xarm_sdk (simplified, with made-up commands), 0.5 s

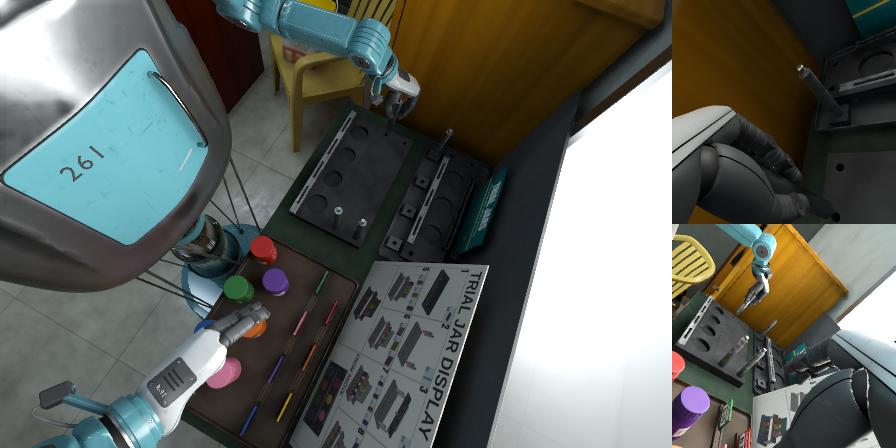R 318 -142 1088, 11 33 -94, 29 89 34, 96, tips 15 -12 123, 21 106 124, 4 106 125. L 357 485 968, 0 0 -100, -75 -67 0, 9, tips 16 -35 124, 22 -58 125, 4 -60 125. Base. Camera 425 -88 1578, -10 35 -93, 89 45 7
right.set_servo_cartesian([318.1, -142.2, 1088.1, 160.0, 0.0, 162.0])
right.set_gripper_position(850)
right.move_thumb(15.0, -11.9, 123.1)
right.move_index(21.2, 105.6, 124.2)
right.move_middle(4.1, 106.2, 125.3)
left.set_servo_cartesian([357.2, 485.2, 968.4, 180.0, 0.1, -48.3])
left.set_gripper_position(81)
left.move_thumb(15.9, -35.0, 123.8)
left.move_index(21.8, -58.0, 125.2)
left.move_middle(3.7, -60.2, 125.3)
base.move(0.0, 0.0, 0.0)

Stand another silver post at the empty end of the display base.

right.set_servo_cartesian([318.6, -142.4, 1088.2, 160.0, 0.0, 162.1])
left.set_servo_cartesian([353.6, 487.7, 960.3, 179.8, 0.3, -48.1])
left.set_gripper_position(0)
left.move_thumb(16.6, -42.9, 121.9)
left.move_index(21.1, -52.1, 123.2)
left.move_middle(4.0, -56.9, 124.0)
